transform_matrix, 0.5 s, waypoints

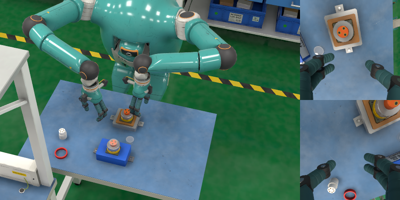R 521 -51 895, -1 0 -100, 40 92 0, 54, tips 0 -36 146, 12 35 147, -12 35 147. L 451 129 909, 0 0 -100, -96 27 0, 59, tips 0 38 146, 12 -38 147, -12 -38 147. Base. Camera 1608 408 2263, -66 -14 -74, -25 97 4
right matrix: -0.918 0.396 -0.011 0.521 0.396 0.918 0.004 -0.051 0.012 0.000 -1.000 0.895; gripper: 0.054; thumb: 0.000 -0.036 0.146; index: 0.012 0.035 0.147; middle: -0.012 0.035 0.147
left matrix: -0.267 -0.964 0.003 0.451 -0.964 0.267 0.002 0.129 -0.003 -0.002 -1.000 0.909; gripper: 0.059; thumb: 0.000 0.038 0.146; index: 0.012 -0.038 0.147; middle: -0.012 -0.038 0.147
base: 0.000 0.000 0.000

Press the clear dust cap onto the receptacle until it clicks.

right matrix: -0.918 0.397 -0.009 0.543 0.397 0.918 0.004 0.063 0.010 0.000 -1.000 0.869; thumb: 0.000 -0.037 0.146
left matrix: -0.261 -0.965 0.016 0.449 -0.965 0.261 0.004 0.225 -0.009 -0.014 -1.000 0.914; gripper: 0.060; thumb: 0.000 0.039 0.146; index: 0.012 -0.039 0.147
